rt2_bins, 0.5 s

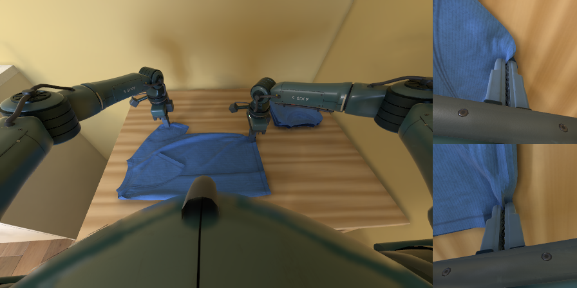R 515 -174 775, -1 1 -100, 100 -1 -1, 3. L 611 170 775, 0 -1 -100, 100 -1 0, 2. Base. Head -4 52. Camera 104 -5 1267, 61 -4 -79, -7 -100 0

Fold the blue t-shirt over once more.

0 126 128 137 129 113 128 253 121 129 153 127 113 128 252 128 128 128 128 128
